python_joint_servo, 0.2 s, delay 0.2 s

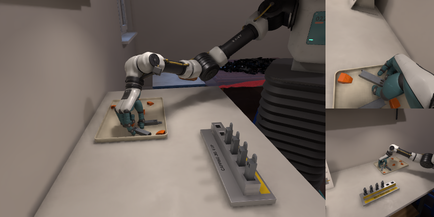R joints 41 37 69 53 -74 -9, 598 -456 20, 0 27 -96, 100 2 0, 16, tips 15 25 124, 15 68 125, 7 43 74, -10 40 66, -21 39 59. Torso joints 269. Base. Camera 993 -53 366, -72 -53 -44, -58 82 -4
arm.servo_j([0.723, 0.649, 1.199, 0.927, -1.298, -0.157])
arm.gripper.move(0.016)
arm.move_thumb(0.015, 0.025, 0.124)
arm.move_index(0.015, 0.068, 0.125)
arm.move_middle(0.007, 0.043, 0.074)
arm.move_ring(-0.010, 0.040, 0.066)
arm.move_little(-0.021, 0.039, 0.059)
torso.move(0.269)
base.move(0.000, 0.000, 0.000)

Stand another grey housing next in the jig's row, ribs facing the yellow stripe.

arm.servo_j([0.723, 0.649, 1.195, 0.927, -1.295, -0.160])
arm.gripper.move(0.009)
arm.move_thumb(0.015, 0.030, 0.124)
arm.move_index(0.015, 0.064, 0.125)
arm.move_middle(0.007, 0.044, 0.074)
arm.move_ring(-0.010, 0.041, 0.066)
